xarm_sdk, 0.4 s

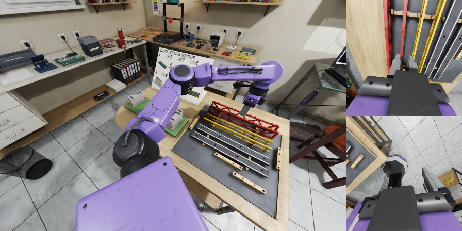R 398 -257 242, 0 0 -100, -1 -100 0, 94. L 609 272 124, 0 0 -100, -92 -38 0, 22. Head 62 47. Camera 88 70 548, 32 60 -73, 88 -47 0
right.set_servo_cartesian([397.8, -257.1, 241.9, -179.8, -0.1, -0.5])
right.set_gripper_position(850)
left.set_servo_cartesian([609.3, 271.9, 123.6, 179.7, -0.1, -67.6])
left.set_gripper_position(200)
head.move(62.0, 46.9)

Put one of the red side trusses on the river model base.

right.set_servo_cartesian([397.6, -256.9, 241.9, -179.8, 0.0, -0.5])
left.set_servo_cartesian([617.9, 272.9, 114.6, 180.0, -0.1, -63.0])
head.move(61.9, 47.0)
